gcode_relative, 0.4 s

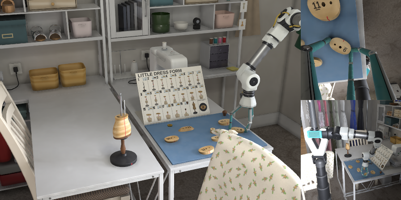R 238 -484 782, 0 0 -100, -96 27 0, 49, tips 0 -80 199, 5 2 200, -6 3 200. Base. Camera 588 1280 1698, 8 -92 -39, -100 -8 -1

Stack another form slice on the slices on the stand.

G91 G1 X0.0 Y0.0 Z0.0 A0.0 B0.0 C0.0 S43.4
M100 (thumb) 0.0 8.1 1.2
M100 (index) -8.5 -5.0 -4.3
M100 (middle) 8.5 -4.4 -4.2
